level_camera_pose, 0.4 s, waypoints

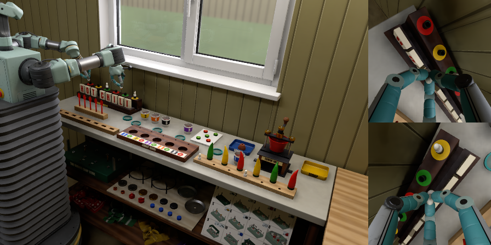R -367 633 1895, 18 94 30, -49 35 -80, 5, tips 0 -10 145, 10 6 145, -9 6 145. L -612 634 2010, 26 88 41, 46 -48 75, 5, tips 0 8 145, 10 -6 145, -10 -6 145. Base. Camera 809, 3 42 91, 100 -7 0
R408658724518594530451535420005t500500500i500500500m500500500 L347659753526588541546452575005t500500500i500500500m500500500 B500500500

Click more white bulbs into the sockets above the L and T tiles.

R412665733518594529451534420016t501518489i473485479m527487479 L357661764526588541546452575016t500483490i472511479m529515477 B500501500
